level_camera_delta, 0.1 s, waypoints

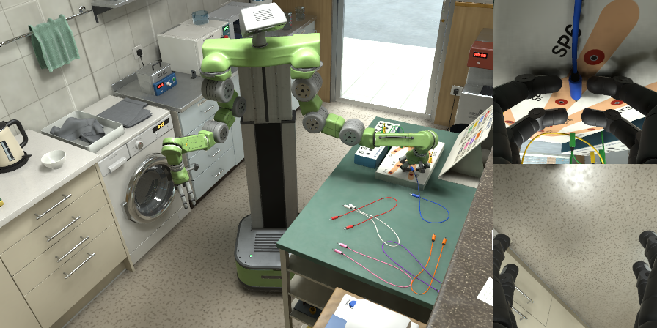R -381 1199 1505, 3 100 2, 40 0 -92, 126, tips 18 -74 147, 18 74 147, -18 74 147, -18 -74 147. L 659 1264 1670, 1 89 46, -100 0 3, 21, tips 18 18 129, 18 -20 129, -18 -14 128, -18 15 128. Base. Camera 2111, -5 57 82, 100 9 0

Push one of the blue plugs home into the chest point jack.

R500500500500498500500t500500500i500500500m500500500r500500500 L500499500519500499482t500493496i500511496m500509496r500491496 B500500500
